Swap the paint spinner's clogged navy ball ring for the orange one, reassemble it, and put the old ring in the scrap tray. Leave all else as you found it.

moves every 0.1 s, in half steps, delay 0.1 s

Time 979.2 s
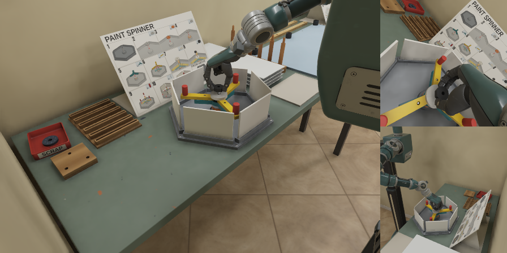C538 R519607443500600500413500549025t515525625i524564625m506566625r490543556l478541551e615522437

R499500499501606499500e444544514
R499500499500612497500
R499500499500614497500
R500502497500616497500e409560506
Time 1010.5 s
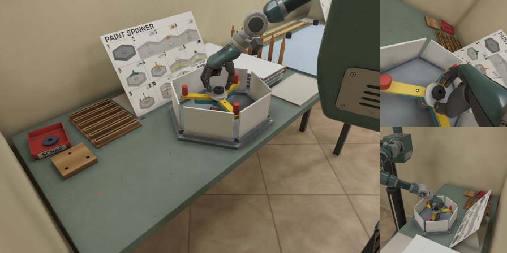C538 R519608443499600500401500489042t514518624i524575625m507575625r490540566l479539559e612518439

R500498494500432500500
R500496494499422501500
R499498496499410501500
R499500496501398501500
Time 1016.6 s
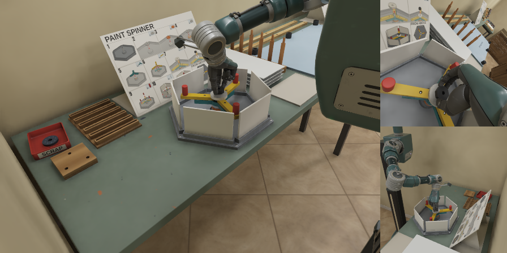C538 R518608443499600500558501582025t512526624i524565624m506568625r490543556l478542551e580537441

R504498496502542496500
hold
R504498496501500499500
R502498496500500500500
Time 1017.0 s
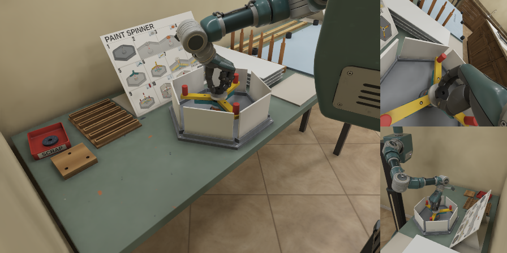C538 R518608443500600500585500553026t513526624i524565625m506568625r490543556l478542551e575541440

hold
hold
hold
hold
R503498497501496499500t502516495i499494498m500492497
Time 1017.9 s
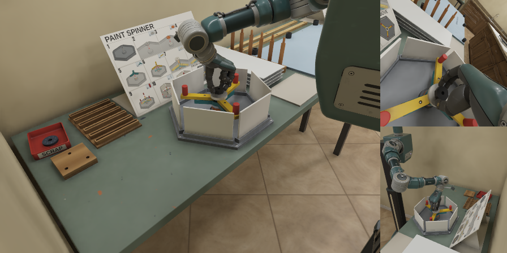C538 R519608443501600500581500559030t514524624i524567625m506570625r490543556l478542551e575541440

R502498496501406501500t499499500i500502500m500503500
R503498494501388501500t499494499i500506500m500506500r500499502l500499501e565460510
R502498496501384501500i500506500m500504500r500500504l500499503
R500496497501384501500t501497500r500499504l500499503
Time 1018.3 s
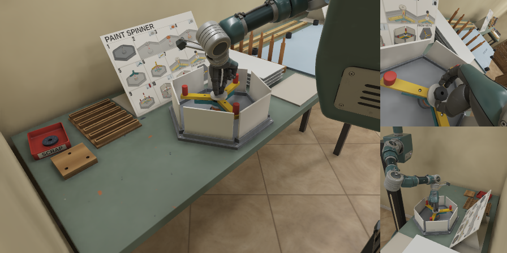C538 R519608443500600500530500595039t514520624i524571625m506575625r490543557l478541552e584536441

R499496496501384501500i500502500r500498506l501499505
R499496496501384501500r500498505
R502498496501386501500r500499504l500500503
R500498497501394504500l500500502
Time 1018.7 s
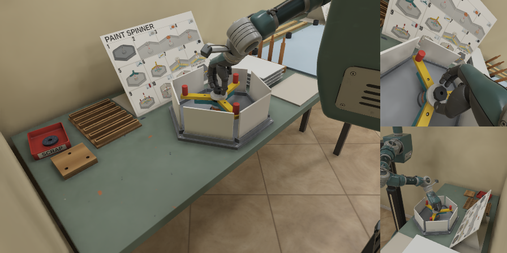C538 R519608443501600500451500587042t515518624i524574625m506575625r490541564l479540557e602527441

R500498497501404504500r500500502e551458487
R500496497500416503500
R499496499500434503500l501500501
R500498500500446503500
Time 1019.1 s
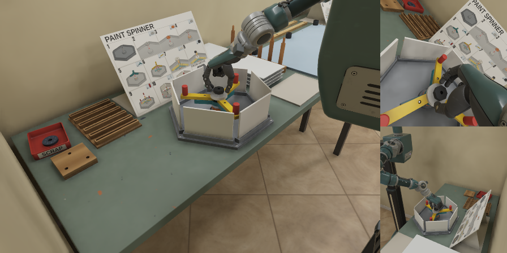C538 R519608443501600500408500540042t515518624i524575625m506575625r490540566l478540559e613520438

R500496500501452501500l500499501
R500496500501452501500
R499498499501452501500
R499500499501454501500
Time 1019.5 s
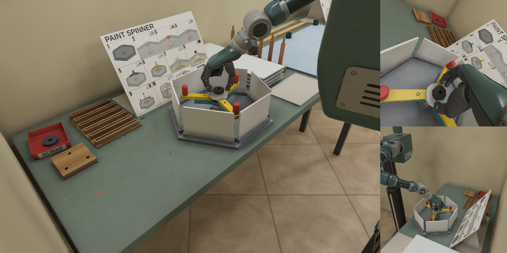C538 R519608443500600500400500506042t515518624i524575625m506575625r490540566l478539560e614518438

R500500497501454501500
R500498494500452500500
R500498494500452500500
R499498493501466501500
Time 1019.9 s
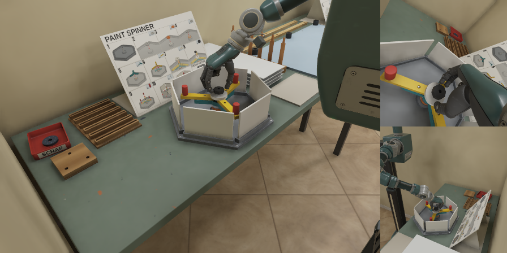C538 R519608443500600500404500473042t515518624i524575625m506575625r490540566l478539560e611518439

hold
R502498496500496500500
hold
hold
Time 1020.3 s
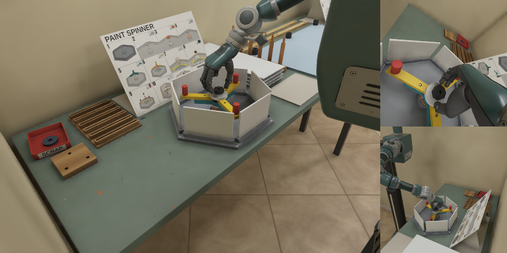C538 R519608443499600500407499462042t515518624i524575625m506575625r490540566l478539560e609519440

R499500496500502500500t500501500i499499500m500499500
Rt500505500i499496500m500495500
R500498494500504500500
R502498496500504500500t500504500i500496500m500495500
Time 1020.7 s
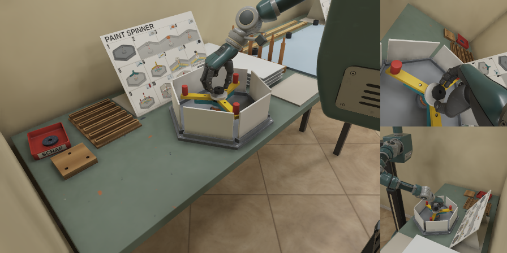C538 R519608443499600500407499463037t515521624i523572625m506572625r490540566l478539560e609519440

R502498496500506500500t500504500i500496500m500495500
R502498496501510499500m500495500
R502498496500522500500t500499500i500501500m500495500
R502498496500534500500t501501500i501500500m500499500
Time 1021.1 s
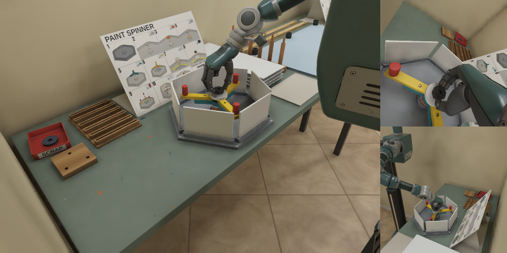C538 R519608443500600500405500469030t514523624i524569625m506567625r490540566l478539560e610519439

R502498496500544500500t502513497i499494499m500496498r500500498l501501498
R500498494500546500500t502522494i499489498m500491496r500500497
R499498493500548500500t502518496i499491498r500500497l501500497
R499498493499548499500t503519494i499490497m500491496r500500497l501500497
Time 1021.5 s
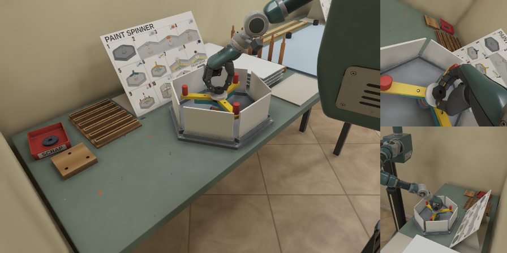C538 R519608443499600500400499499026t513526624i524568625m506566625r490541564l479540558e613518438

R499498493499550499500t505524492i498489496m499489495r500500497
R499498493499554499500t506527491i498487497m499487495r500500497l500500498
R499498493500558500500t506528490i498487496r500500497l500500498
R497498494500562500500l500500498
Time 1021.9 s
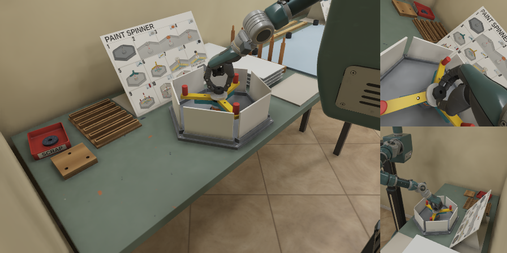C538 R519608443500600500406500535025t513526624i524567625m506565625r490540560l479539555e614519438

R497500494500576500500t507528490r500501497l500501498
R497500494500594497500l500501498
R496500496500608497500
R496500496500612497500r499501499l500501499
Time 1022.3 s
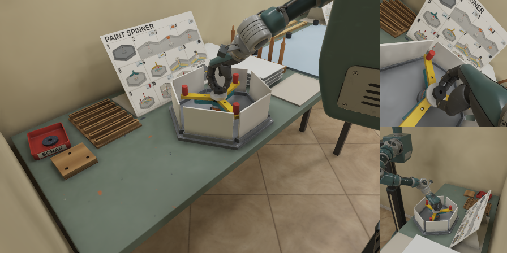C538 R520608443500600500441500581025t513526624i524567625m506565625r490541557l479540552e609523439

R496500496499612499500e411544513
R496500498500612497500
R496500498500612497500t508529490r500501499
R494500500500612497500e419542496
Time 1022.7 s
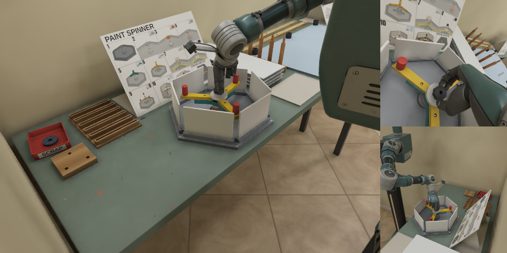C538 R519608442500600500515500599025t512526624i524567625m505565625r490542557l478541551e592532442

R496500501499612499500
R496500501499610499500
R496500501499582499500
R496500501499540499500
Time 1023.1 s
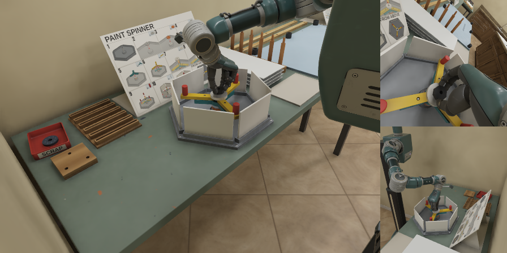C538 R519608442500600500579500561025t512526624i523567625m505565625r490542556l478541551e578541440

Rt510529490
hold
R499500499500500500500
hold
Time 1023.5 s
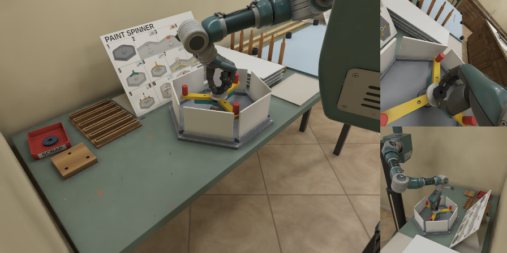C538 R519608442500600500585500553025t512526624i523567625m505565625r490542556l478541551e575543439

hold
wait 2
R497500503500498500500t505515496i499493498m500494497
R497500506499494499500t500501500i500499500m500499500
R497500506499486499500t500499500i500501500m500501500
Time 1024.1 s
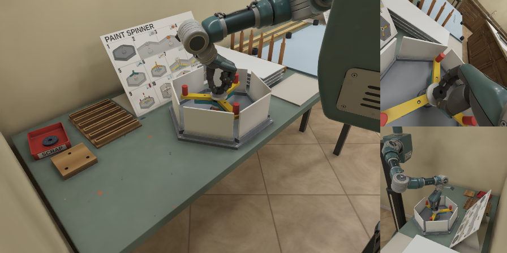C538 R519608442500600501584499554026t513526624i523568625m505565625r490542556l478541551e575543439

R497500503500476500500t501499500i500502500m500501500
R499500501499442501500t502499500i500503500m500502500
R500498497499408501500t502499500i500503500m500502500
R502498496500388500500t503494500i500506500m501507500r500500503l500499502e569458512
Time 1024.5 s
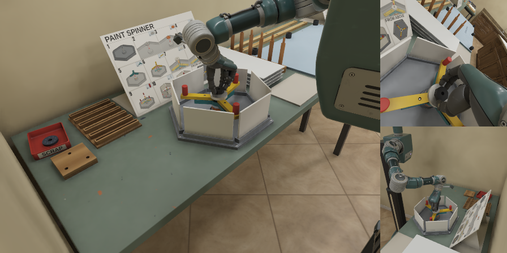C538 R519608443500600500565500576033t512522624i523570625m505569625r490542556l478541551e578541440

R503498494501384501500t502494500m501507500r500499504l501498505
R503498494501384501500t502496500i500502501m501505500r500497504
R503498494501384501500t501500500m501501500r500499505l500499502
R502498496501384501500r500499505l500500502
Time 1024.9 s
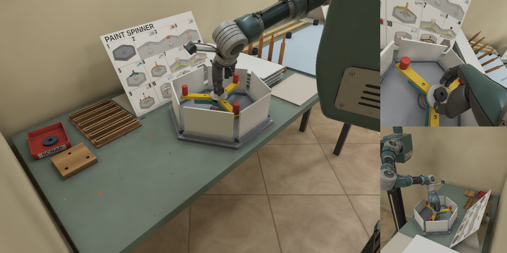C538 R519608443500600500489500599044t515517624i523575625m506576625r490540561l479539556e593533442

R502498496500386500500r500500504
R502498496501394501500
R503498497500404503500r500500501l500500502e548458487
R501498499500418503500r500500501
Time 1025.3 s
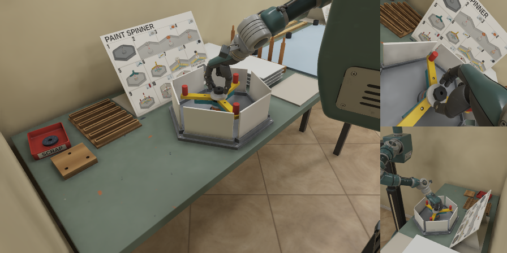C538 R519608442500600501423500563042t515518624i523575626m507575625r490540565l478539557e610524439

R499496501500434503500
R500498500500446500500l501500501
R500498500501452501500
R501498499501454501500
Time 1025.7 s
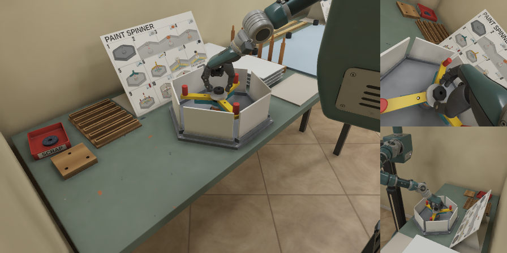C538 R519608443500600500402500522042t515518624i523575626m507575625r490540566l479539559e614519438

R501500499501454501500
R500500497500452500500
R500500497500452500500
R499498496501452501500
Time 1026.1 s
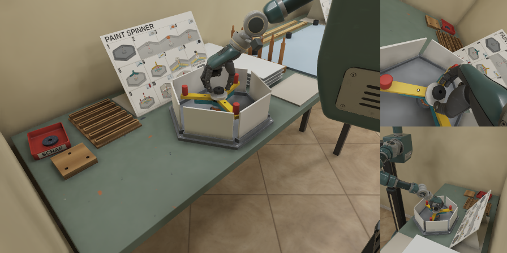C538 R519608443500600500401500489042t515518624i523575626m507575625r490540566l479539559e613518438

R500498494501454501500
R500498494500466500500
hold
hold
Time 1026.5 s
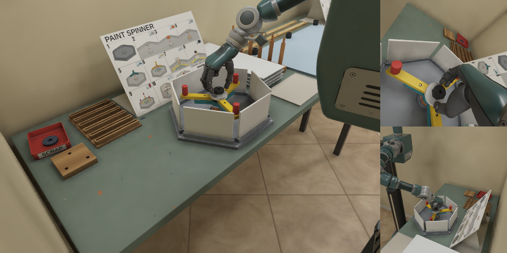C538 R519608443500600500407500463042t515518624i523575626m507575625r490540566l479539559e610520439

hold
R500498497500502500500t500504500i500494500m500496500
R500498497t500505500m500495500
R500498497500504500500i500494499m500495500
R502498496501504501500t500504500i500499499m500495500
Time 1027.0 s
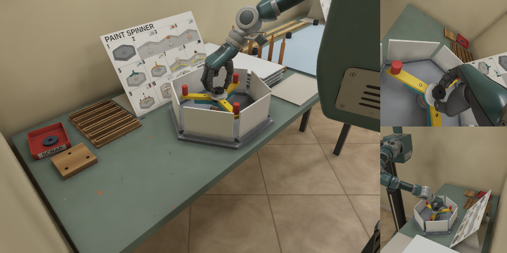C538 R519608443500600500407500463034t515522624i524570626m507571625r490540566l479539559e610520439

R502498496501506501500t500499500m500495500
R502498496500510500500m500495500
R500498494500522500500t500505499i500498500m500498499
R502500496500534500500t501518496i499492498m499493497r500500498l500500498
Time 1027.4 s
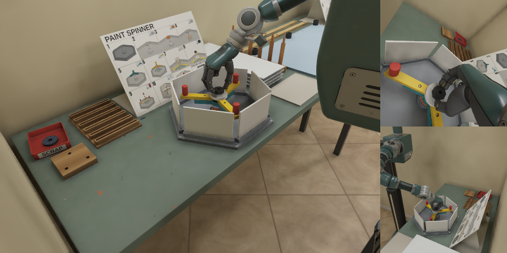C538 R519608443499600500405499469033t515521624i524570625m507567626r490540566l479539559e611520439

R503500497500544500500t502523494i499490498m499490496r500500497
R502498496499548499500t502517496i499492498m499491497r500500497l501500497
R499498493499548499500t503518495i498490497m500490496r500500497
R499498493499548499500t504518495r500500497l501501498
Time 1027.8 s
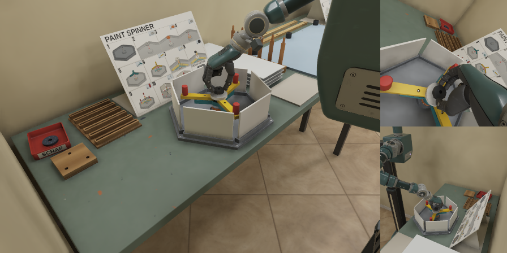C538 R519608443500600500400500500027t513526624i524569625m506566625r490540563l479539557e613518438

R499498493500552500500t505522494i498489497m500489496r500500497l500500498
R500498494500558500500t506525492i499487497m500488495r500500497l500500498
R499498493500560500500t506528490i498486496m500487494r500500497l500500498
R497500494499564499500i498486496r500501497l500501498
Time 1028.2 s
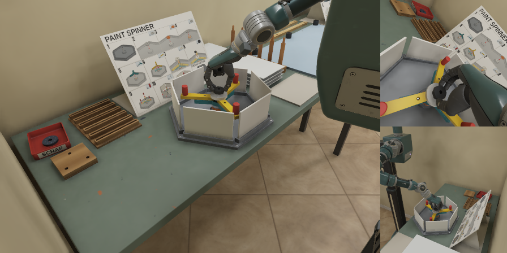C538 R519608443500600500407500537026t513526624i524568625m506566625r490540560l479540554e614519438

R497500494499580499500l500501498
R497500494500598497500t507527490
R497500497500610497500r500501499l500501499
R497500497500612497500
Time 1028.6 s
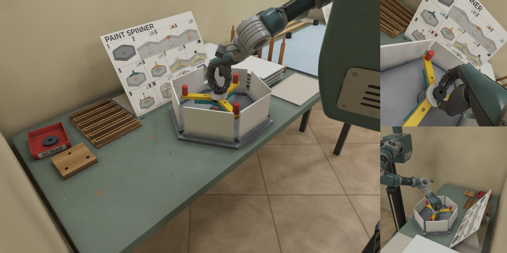C538 R519608443500600500444500583025t510526623i524567624m506566624r490541557l478541552e609524439

R499500499500612497500t513527491r499501499l500501499
R499500499500610497500t516527491i498489497r499501499e411542507
R500498497500474500500t519527491m499487495r500501499
Rt522527491r500501499
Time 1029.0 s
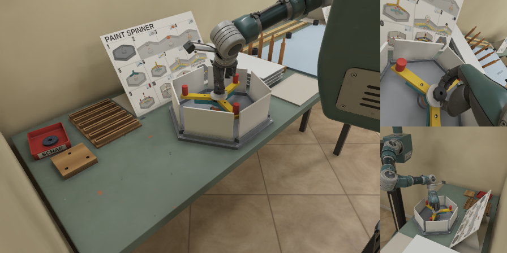C538 R519608443500600500511500599022t502528622i524564624m507566624r490542556l478542551e592534441

Rt523528490m499488496
Rt513528490i497486495m499490496
hold
R493500496500504500500
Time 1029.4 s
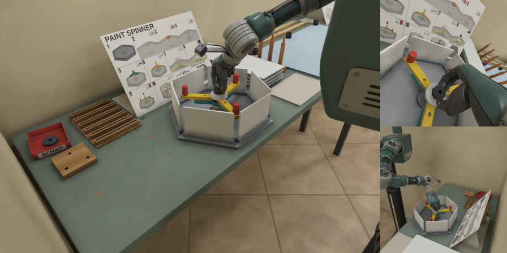C538 R520608443500600500478500597024t512527623i523567625m505564624r490543556l478542551e599530441

R494498497500512500500
R494500497500520500500t515528490i498486496r500501500
R494500497500524500500
R494500497500526500500
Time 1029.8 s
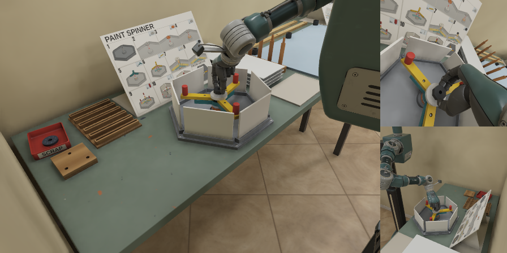C538 R520608443500600501486499599024t510527623i523567624m505564624r490543556l478542551e597531441

R494500497500528500500t518528489
R496500498500526500500
R500500497500492500500t521528489
hold
